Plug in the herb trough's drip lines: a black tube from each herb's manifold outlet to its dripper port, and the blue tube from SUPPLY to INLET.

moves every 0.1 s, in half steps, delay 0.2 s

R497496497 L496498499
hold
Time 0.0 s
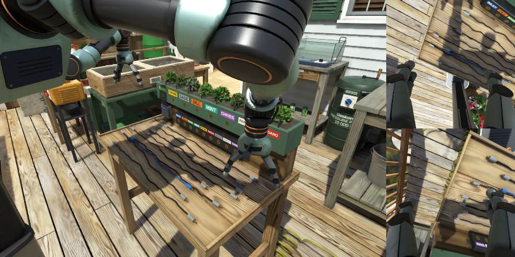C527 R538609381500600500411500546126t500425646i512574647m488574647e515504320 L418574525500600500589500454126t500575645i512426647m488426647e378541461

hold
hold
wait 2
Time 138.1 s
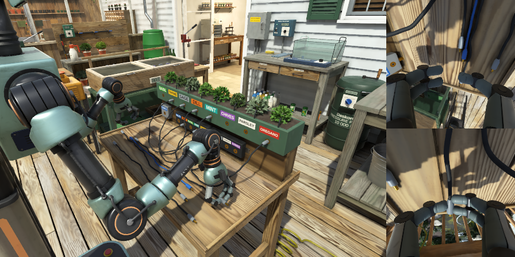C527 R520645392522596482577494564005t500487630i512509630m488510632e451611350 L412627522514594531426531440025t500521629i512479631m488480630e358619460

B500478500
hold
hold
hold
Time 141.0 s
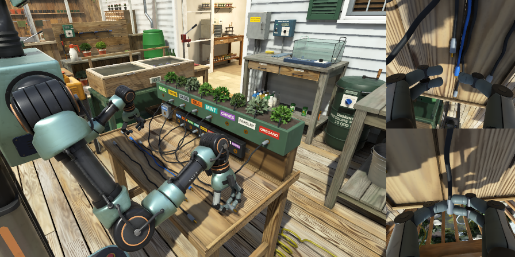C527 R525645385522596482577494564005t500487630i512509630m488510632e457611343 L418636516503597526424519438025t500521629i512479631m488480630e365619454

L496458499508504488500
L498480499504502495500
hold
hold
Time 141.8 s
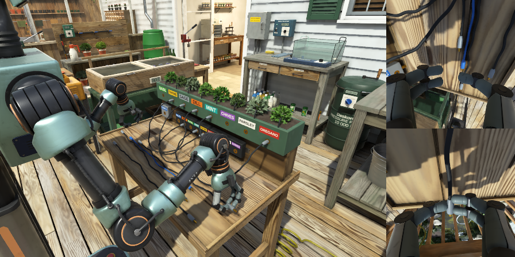C527 R525645385522596483577494564005t500487630i512509630m488510632e457611343 L418627516513594531424530442025t500521629i512479631m488480630e364619453

B500473500
B500478500
hold
hold
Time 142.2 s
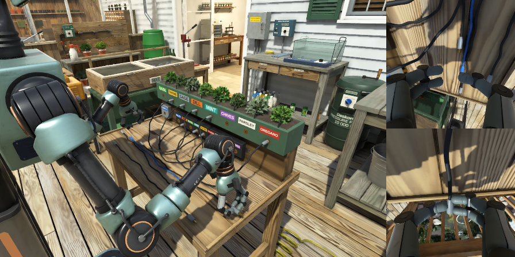C527 R530645380522596482577494564005t500487630i512509630m488510632e460611339 L423627510513594531424530442025t500521629i512479631m488480630e368619448

L488502513499500498500
hold
hold
hold
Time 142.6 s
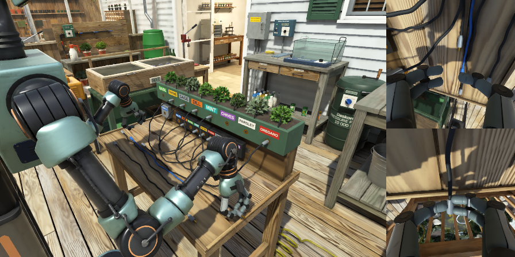C527 R530644379522596482577494564005t500487630i512509630m488510632e462611337 L423628510514594531424530442025t500521629i512479631m488480630e369619447

hold
hold
hold
L496500501
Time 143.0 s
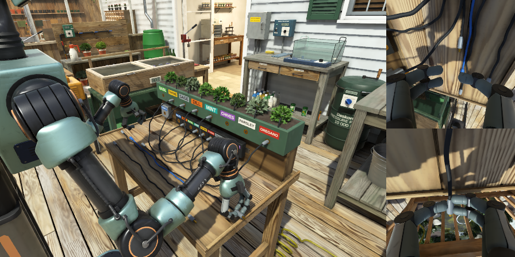C527 R531645378522596483577494564005t500487630i512509630m488510632e462611337 L424627509513594531424530442025t500521629i512479631m488480630e370619446

L498498499
L499500498
L501510498497500503500
L501526496494498507500
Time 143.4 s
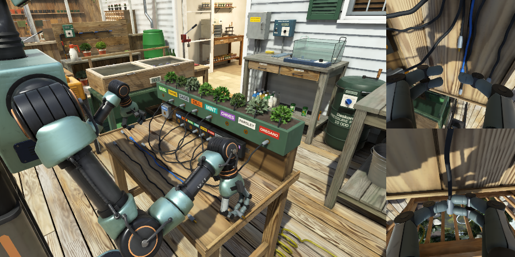C527 R531645378522596483577494564005t500487630i512509630m488510632e462611337 L424627509514594531424530442025t500521629i512479631m488480630e370619446

L501546498490498514500
L500560500488498519500
L499556502490498520500
L499538502493496515500
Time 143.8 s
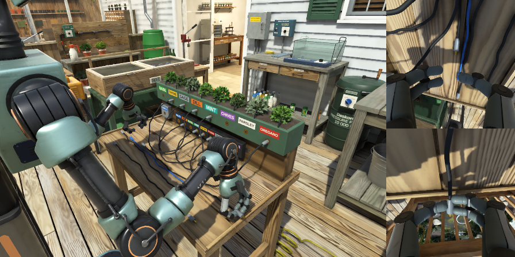C527 R531645379522596483577494564005t500487630i512509630m488510632e462611337 L424636508504597525423519440025t500521629i512479631m488480630e370619447

L499520502
L498506501499500502500
hold
hold
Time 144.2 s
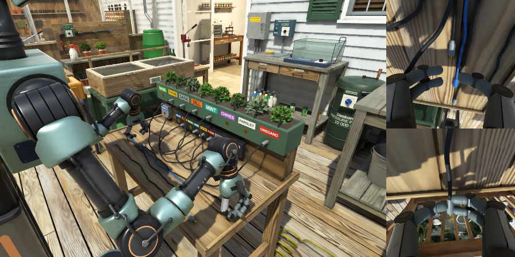C527 R531645379522596483577494564005t500487630i512509630m488510632e462611337 L424642509497597522423512438025t500521629i512479631m488480630e372619448

L496486499503502497500
L495470496505504491500
L491448495509506484500
L489436495512508481500
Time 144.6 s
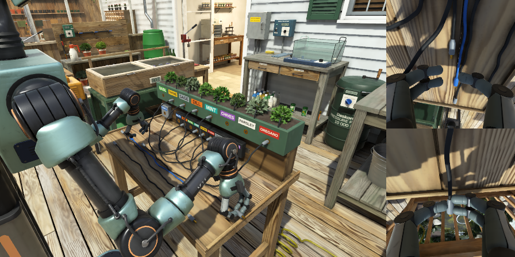C527 R531645379522596482577494564005t500487630i512509630m488510632e462611337 L424639509500597524422515440025t500521629i512479631m488480630e371619447

L489442497513508483500
L490460497510508488500
L494480498
hold
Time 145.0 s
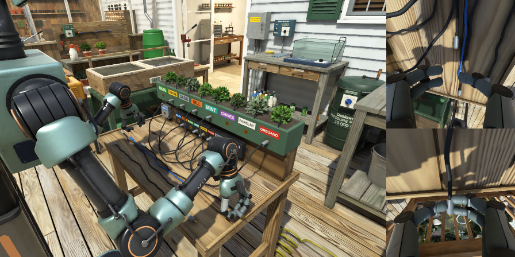C527 R531645378522596483577494564005t500487630i512509630m488510632e462611337 L423629508512594531421528445025t500521629i512479631m488480630e369619445

L498498499
hold
B500499500
B500491500
B500480500
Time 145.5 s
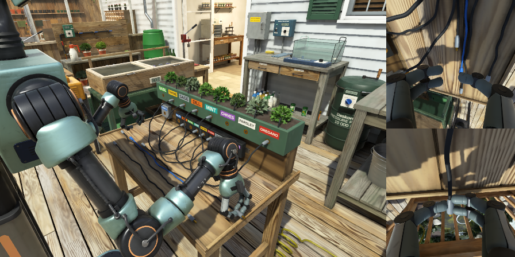C527 R531645379522596483577494564005t500487630i512509630m488510632e462611337 L422627508513594532421529446025t500521629i512479631m488480630e369619444

B500472500
B500476500
hold
L494500505
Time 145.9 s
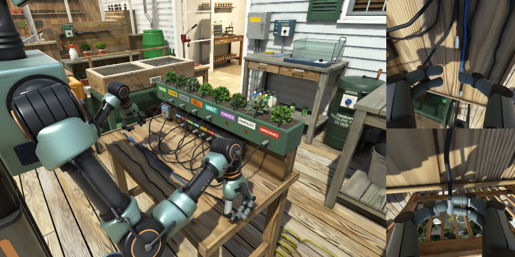C527 R534644374522596482577494564005t500487630i512509630m488510632e466611332 L426628503514594531421529446025t500521629i512479631m488480630e373619440

hold
hold
hold
hold
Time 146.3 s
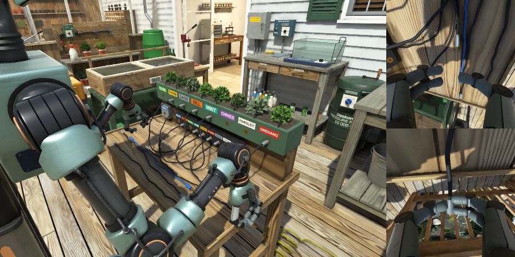C527 R536644372522596482577494564005t500487630i512509630m488510632e468611330 L428628501513594531421529446025t500521629i512479631m488480630e374620438

hold
hold
hold
hold
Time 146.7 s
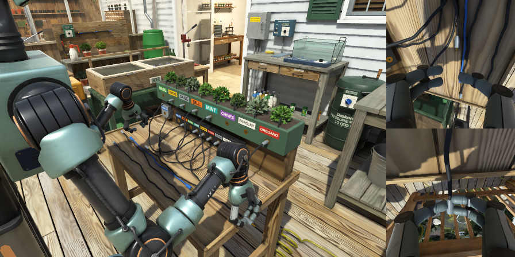C527 R537645371522596483577494564005t500487630i512509630m488510632e468611329 L429627500513594532421529446025t500521629i512479631m488480630e375620437

hold
L499512498497500503500
L499528496494498507500
L501548498490498514500
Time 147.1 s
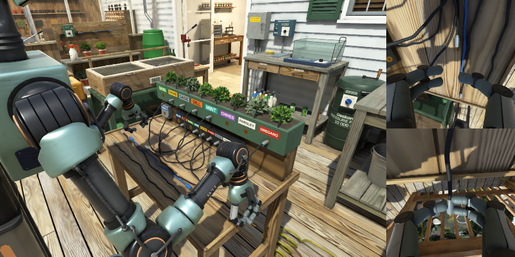C527 R537645371522596482577494564005t500487630i512509630m488510632e468611329 L428627501513594532421529446025t500521629i512479631m488480630e375620437

L500560500488498519500
L499556504490498520500
L499540504493498515500
L498518501498498508500
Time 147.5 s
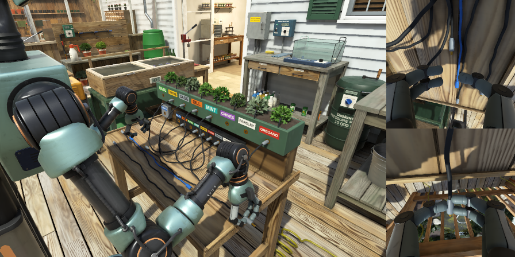C527 R537645371522596483577494564005t500487630i512509630m488510632e468611329 L428636500505597526419519444025t500521629i512479631m488480630e375619438

hold
hold
hold
L506490508502500499500
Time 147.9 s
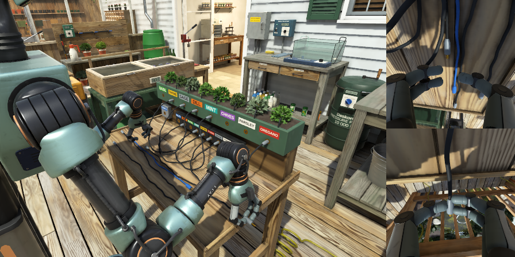C527 R537645371522596483577494564005t500487630i512509630m488510632e468611329 L428642501497597523419511442025t500521629i512479631m488480630e376619439

L514476517503500497500
L527456527507500492500
L539442537512500489500
L546432543514500488500
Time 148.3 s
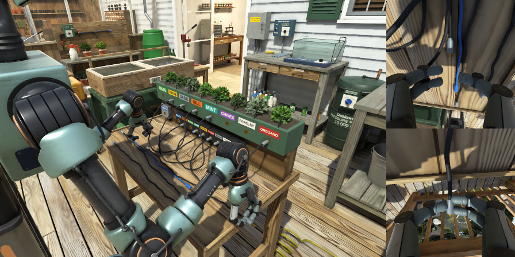C527 R537645371522596483577494564005t500487630i512509630m488510632e468611329 L430639503499597524419514443025t500521629i512479631m488480630e379618442

L549428546514500489500
L546430547512498489500
L545434545509498490500
L534448533507500492500
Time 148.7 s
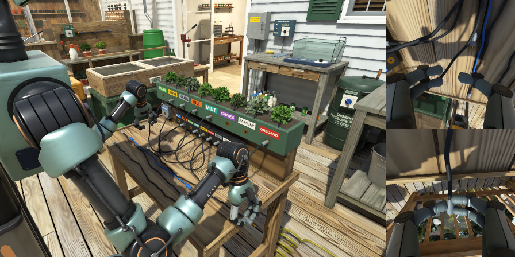C527 R537645371522596483577494564005t500487630i512509630m488510632e468611329 L439627510505595532421524444025t500521629i512479631m488480630e386615447

L523464521506500493500
L508484509
L501492502
hold
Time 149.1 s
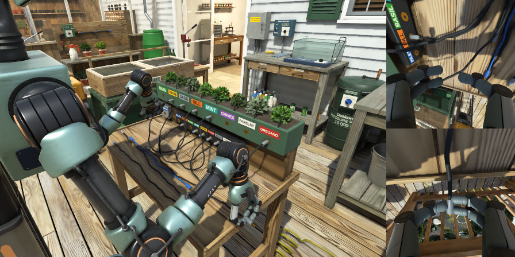C527 R537645371522596483577494564005t500487630i512509630m488510632e468611329 L447617518510592537423531445025t500521629i512479631m488480630e393611455

hold
B499500500
B491500500
B476500500
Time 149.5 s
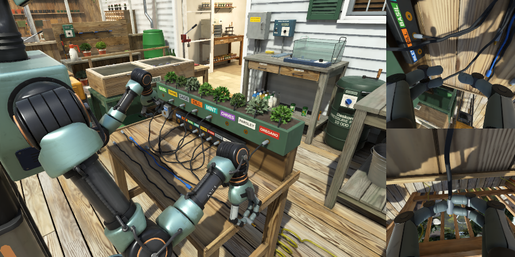C527 R537645371522596482577494564005t500487630i512509630m488510632e468611329 L447616518511592538423532445025t500521629i512479631m488480630e393610455

B459500500
B449501501
B448501501
B457501500
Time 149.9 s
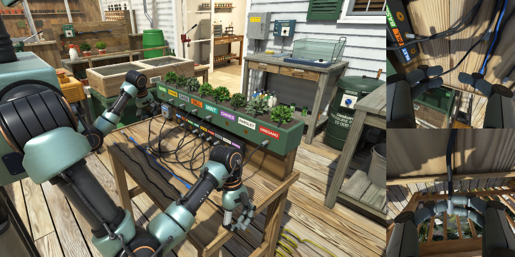C527 R526645363522596482577494564005t500487630i512509630m488510632e457611320 L437616510511592538423531445025t500521629i512479631m488480630e382611446

B474500500
hold
hold
hold
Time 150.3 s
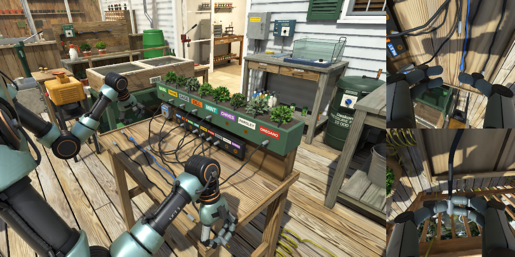C527 R515644354523596483577493564005t500487630i512509630m488510632e447611313 L425615501511592538423532445025t500521629i512479631m488480630e373610439

hold
hold
hold
hold
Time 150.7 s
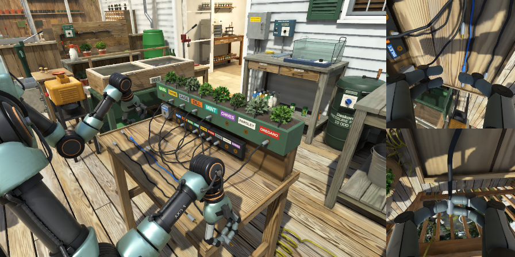C527 R517645356522596482577494564005t500487630i512509630m488510632e448611314 L427616503510592538423531445025t500521629i512479631m488480630e373610439

hold
hold
hold
L497512497497500503500
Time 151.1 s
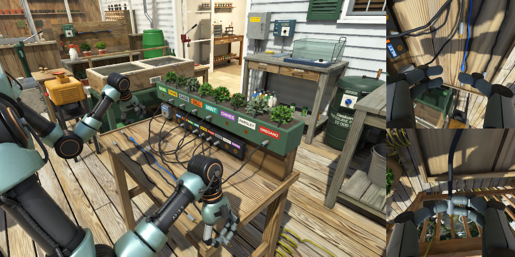C527 R516645355522596483577494564005t500487630i512509630m488510632e448611313 L427616502511592538423532445025t500521629i512479631m488480630e373610439

L499530496491498508500
L501556496485496514500
L503576497480494517500
L502588501478496518500
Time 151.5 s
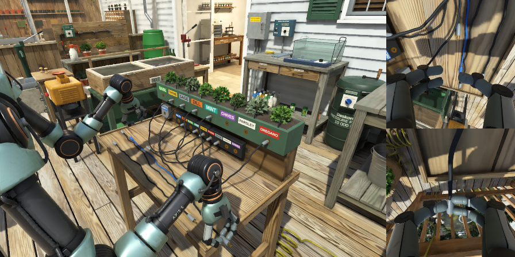C527 R516645355522596483577494564005t500487630i512509630m488510632e448611313 L427620502507594534422527443025t500521629i512479631m488480630e373610439

L499584502480496517500
L497564503488496511500
L497544503494498505500
L497520503
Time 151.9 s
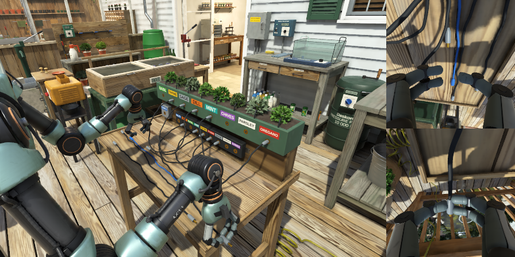C527 R516645356522596483577494564005t500487630i512509630m488510632e448611313 L427637501493598521422508438025t500521629i512479631m488480630e373609443

L498506499500500500500
hold
hold
hold
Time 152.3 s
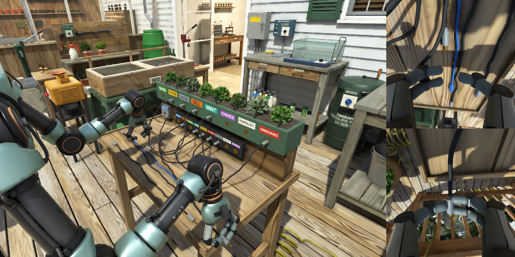C527 R516645355522596483577494564005t500487630i512509630m488510632e448611313 L427642502492598520422506437025t500521629i512479631m488480630e372609443

hold
L490518505498494499500
L483536507498490499500
L486548506
L496544501
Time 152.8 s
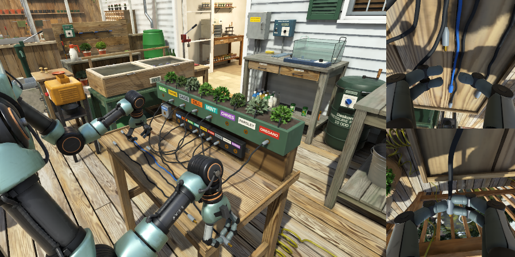C527 R516645355522596483577494564005t500487630i512509630m488510632e448611313 L426644503492598519424506435025t500521629i512479631m488480630e372610444

L514528489
L529508480
L537498474
L538498472
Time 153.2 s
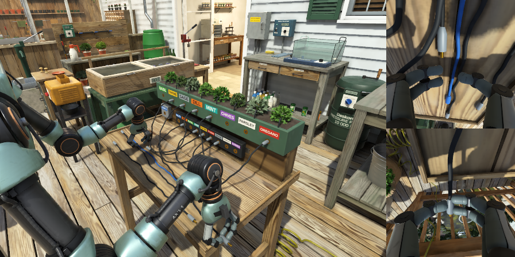C527 R516645355522596483577494564005t500487630i512509630m488510632e448611313 L428652501491598518425506434025t500521629i512479631m488480630e372610442

L538498472
L537498474i500501500
L529502480
L519508485
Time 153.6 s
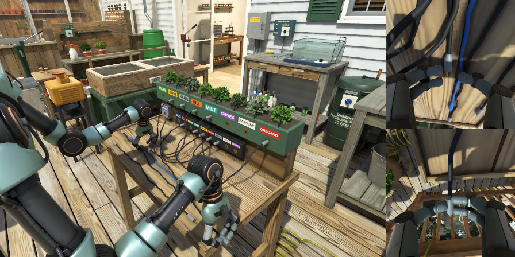C527 R516645355522596483577494564005t500487630i512509630m488510632e448611313 L435652496491598518425506434025t500521629i512479631m488480630e376608439

L508514494
L501518496
L498514499
hold
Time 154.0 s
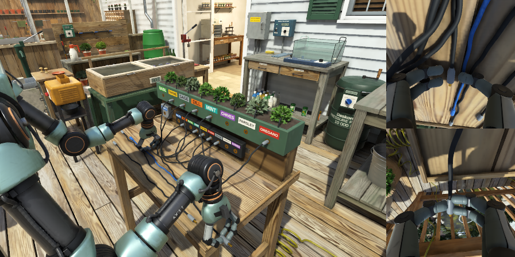C527 R516645355522596483577494564005t500487630i512509630m488510632e448611313 L439654494491598518425506434024t500521629i512480631m488480630e380607437

hold
Lt500501502
hold
hold
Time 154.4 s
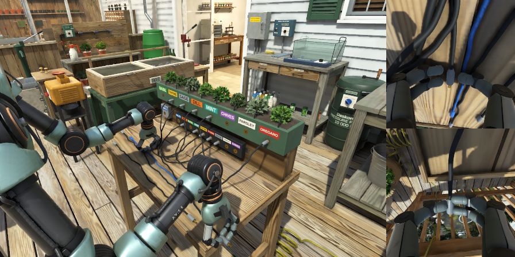C527 R516645355522596483577494564005t500487630i512509630m488510632e448611313 L439654494491598518425506434024t500521628i512480630m488480630e380607438

L498496499t500500503
L498486499
hold
hold
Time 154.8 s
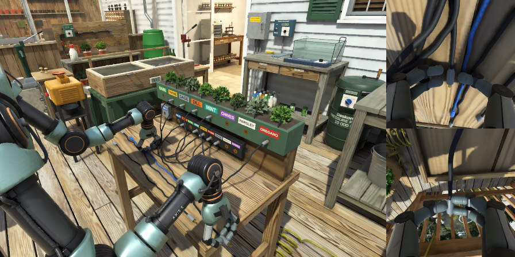C527 R516645355522596483577494564005t500487630i512509630m488510632e448611313 L439653494491598518425506434024t500521630i512480630m488480630e380607438

L499498502t500500499
L507498506
L512498514i500499501
L516498517500498500500
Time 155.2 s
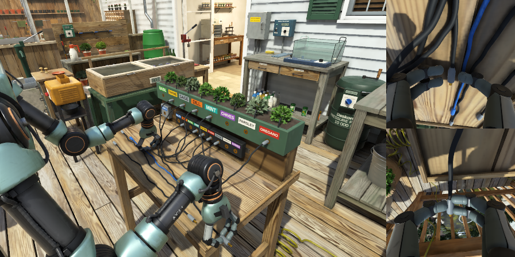C527 R516645355522596483577494564005t500487630i512509630m488510632e448611313 L439653494491598518425506434024t500521630i512481630m488480630e380607438

L512500514
L506502508
L498508499
L493512496i500499499
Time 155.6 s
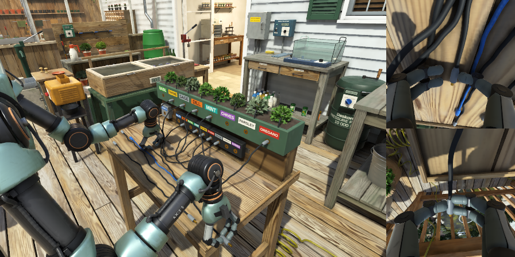C527 R516645355522596483577494564005t500487630i512509630m488510632e448611313 L443653497491598518426505433024t500521630i512480631m488480630e382604441

L493510496
hold
L496502499
hold
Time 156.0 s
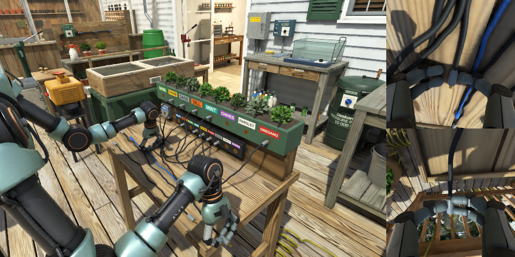C527 R516645355522596483577494564005t500487630i512509630m488510632e448611313 L442655497491598518426506433024t500520629i512480630m488480630e382604441

Lt500496500i500504500m500504500
Lt500495500m500505500
Li500505500
Lt500496500i500505500m500505500
Lt500497500i500505500m500505500
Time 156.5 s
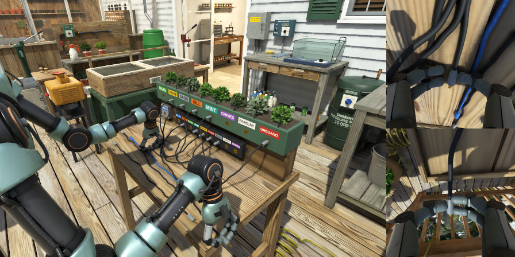C527 R516645355522596483577494564005t500487630i512509630m488510632e448611313 L442655496491598518426506433020t500519630i512482630m488482630e382604441

Lt500497500i500505500
Lt500501499i500505500m500500501
Li500505500m500499500
Lt500501500i500505501
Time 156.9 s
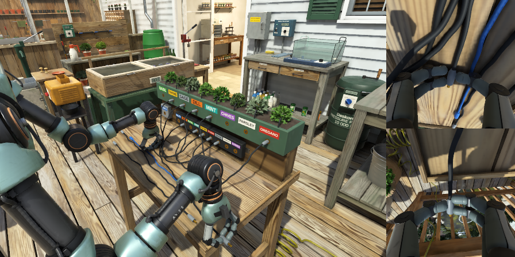C527 R516645355522596483577494564005t500487630i512509630m488510632e448611313 L442655496491598518426506433012t500516630i512488630m488487631e382604441

Li500505500
Li500502501
Lt500490495i500506496m500508496
Lt500481488i500513491m500516491
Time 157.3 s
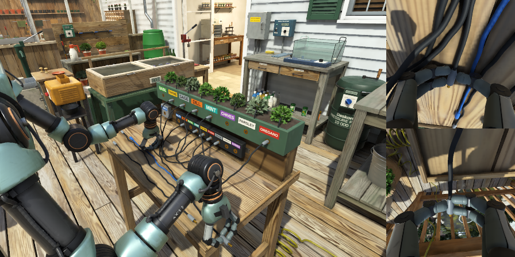C527 R516645355522596483577494564005t500487630i512509630m488510632e448611313 L442655497491598518426506433012t500518629i512492631m488486631e382604441

Lt500475482i500519486m500520487
Lt500477484
Lm500519489
Li500520486m500519488
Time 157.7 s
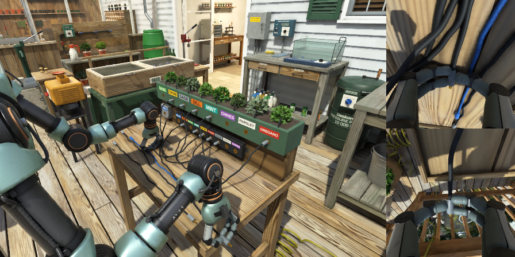C527 R516645355522596483577494564005t500487630i512509630m488510632e448611313 L442655497491598518426506433006t500514628i512493630m488489629e382605441

Lt500477483i500521486m500520488
Lm500520487
hold
L498500499
L498490499
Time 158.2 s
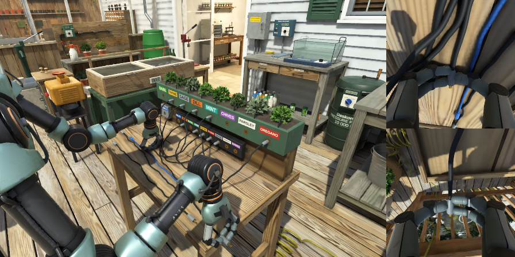C527 R516645355522596483577494564005t500487630i512509630m488510632e448611313 L442655496491598518426506433006t500514629i512492631m488489630e382605441

L499474496
L502452492t500477483m500520487
L504440487t500480487i500519488m500518490
L503454489t500482488i500517489m500516491
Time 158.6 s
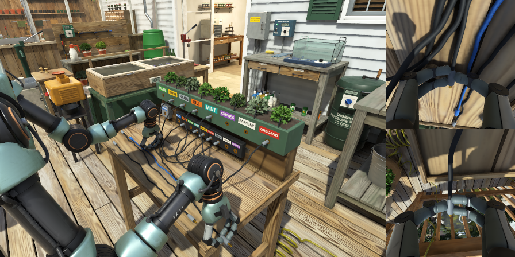C527 R516645356522596483577494564005t500487630i512509630m488510632e448611313 L442652496491598518426506433006t500514629i512492631m488489631e382604440

Lt500480486i500519487m500518489
L498496501t500477483i500521485m500520487
Lt500475481i500523483m500521485
hold
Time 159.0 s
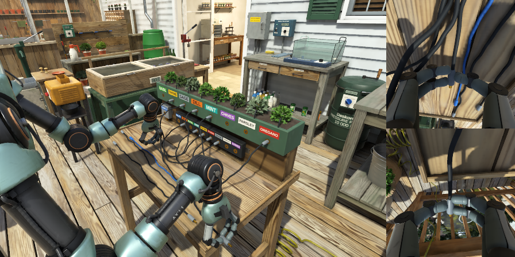C527 R516645355522596483577494564005t500487630i512509630m488510632e448611313 L443645494491598518426506433006t500514630i512492632m488490631e384604439

Lm500522485
R498492499 L491494495499500498500
R498482499 L481488488495500494500
R498464499501500498500 L465480477489500488500
R496448501504498495500 L448470464485500481500
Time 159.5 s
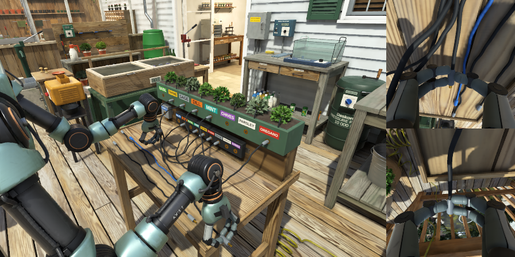C527 R516644355522596483577494564005t500487630i512509630m488510632e448611313 L442644494492598518426506433005t500513630i512492632m488489632e383605438

R496436501507496492500 L440464457487500475500
R496430501510496488500 L438462456492502470500
R496428501510496486500 L449456462499500468500
R497428503510496486500 L463440470506500466500
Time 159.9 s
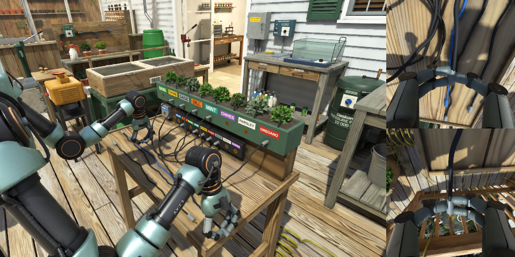C527 R516635356525596485576490565005t500487630i512509630m488510632e451609310 L434639487504599510427510433005t500513630i512492632m488489632e374611435

R496430505510494486500 L479424481510498466500
R498430506510494488500 L491412489510496467500
R496430505510496488500 L495406494512494468500
R497432503510498488500 L494406500511494470500
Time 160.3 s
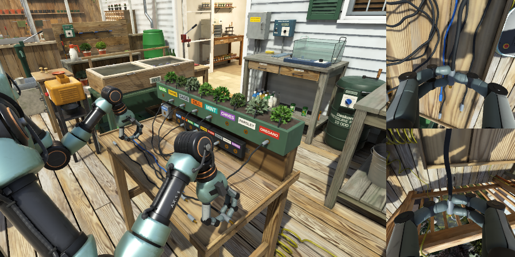C527 R516621356535593493572478566005t500487630i512509630m488510632e456603303 L427628481527595514431529434005t500513630i512492632m488489632e363617429

R497442503507498490500 L493420502510494474500
R497456503504496493500 L493438504508496480500
R497474503503498497500 L495464503506498487500
L497484503
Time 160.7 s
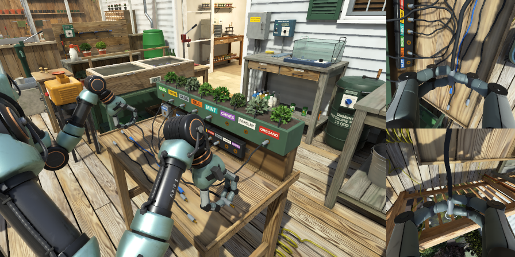C527 R516607358543590500568468566005t500487630i512509630m488510632e462594296 L426608481547585523443550434005t500513630i512492632m488489632e361617431

R498496499501500498500 L498496499
hold
hold
hold
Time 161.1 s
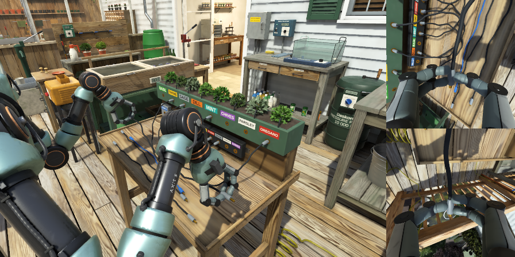C527 R516605358544590501567466566005t500487630i512509630m488510632e463593295 L426605481550583525445553435005t500513630i512492632m488489632e360617431

hold
B502505500
B506514500
B511526500
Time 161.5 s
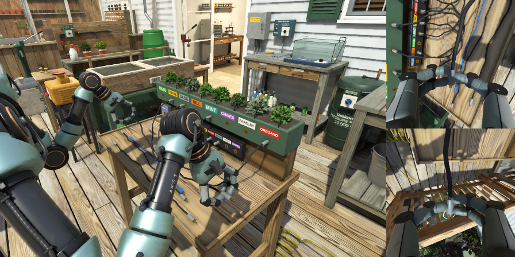C527 R516605358544590502567466566005t500487630i512509630m488510632e462593295 L426604481550583525445553435005t500513630i512492632m488489632e360617432

B515536501
B519545501
B523553501
B525558501
